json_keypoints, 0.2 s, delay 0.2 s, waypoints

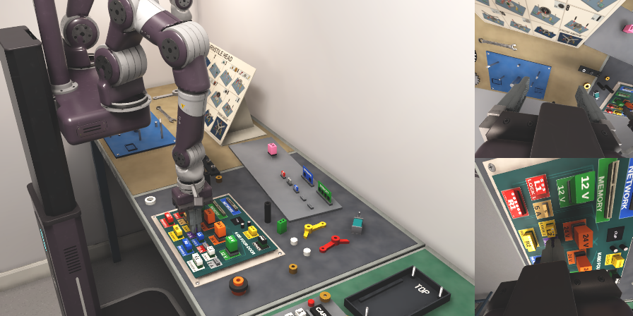R 140 -383 35, 0 0 -100, 100 -7 0, 4. L 388 146 289, 0 0 -100, 0 -100 0, 94. Base. Camera -301 -1407 846, 43 76 -48, 86 -51 -3
{"right": {"points": [140.2, -383.7, 155.1, 128.3, -382.4, 35.1, 152.2, -384.1, 35.1]}, "left": {"points": [388.4, 145.5, 408.8, 388.1, 88.8, 288.7, 388.1, 202.8, 288.9]}, "base": [0.0, 0.0, 0.000]}

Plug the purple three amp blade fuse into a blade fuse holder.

{"right": {"points": [141.0, -384.0, 157.0, 122.6, -382.7, 37.2, 157.5, -384.9, 36.9]}, "left": {"points": [386.9, 146.7, 408.9, 386.8, 89.8, 288.9, 386.8, 203.8, 289.0]}, "base": [0.1, 0.1, 0.000]}
